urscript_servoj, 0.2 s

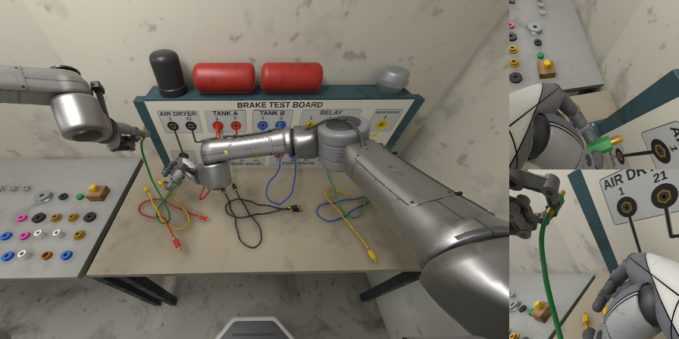R joints 79 13 -87 80 -158 23 -45, 569 306 183, -19 82 -54, 97 23 0, 11, tips 17 31 122, 18 70 124, 7 47 80, -11 43 72. L joints 108 82 -119 112 -117 48 -8, 642 349 311, 65 -46 -61, -14 -85 50, 0, tips 18 -40 121, 19 -64 123, 7 -48 68, -11 -46 60. Torso joints 824. Base. Head -1 47. Camera 137 3 702, 68 -1 -74, -1 -100 0
servoj([1.3847, 0.2301, -1.5117, 1.3884, -2.7616, 0.3941, -0.7799]) # right
rq_move(228) # right
set_thumb([0.017, 0.031, 0.122]) # right
set_index([0.018, 0.070, 0.124]) # right
set_middle([0.007, 0.047, 0.080]) # right
set_ring([-0.011, 0.043, 0.072]) # right
servoj([1.8783, 1.4349, -2.0685, 1.9582, -2.0484, 0.8331, -0.1377]) # left
rq_move(255) # left
set_thumb([0.018, -0.040, 0.121]) # left
set_index([0.019, -0.064, 0.123]) # left
set_middle([0.007, -0.048, 0.068]) # left
set_ring([-0.011, -0.046, 0.060]) # left
set_torso([0.824])
set_base([0.000, 0.000, 0.0000])
set_head([-0.0112, 0.8213])

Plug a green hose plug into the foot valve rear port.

servoj([1.2660, 0.2255, -1.3966, 1.4761, -2.7531, 0.5063, -0.9371]) # right
rq_move(229) # right
set_middle([0.006, 0.047, 0.079]) # right
servoj([1.8754, 1.4337, -2.0691, 1.9579, -2.0511, 0.8313, -0.1354]) # left
set_thumb([0.018, -0.068, 0.108]) # left
set_index([0.026, -0.035, 0.102]) # left
set_torso([0.826])
set_base([0.000, 0.000, 0.0002])
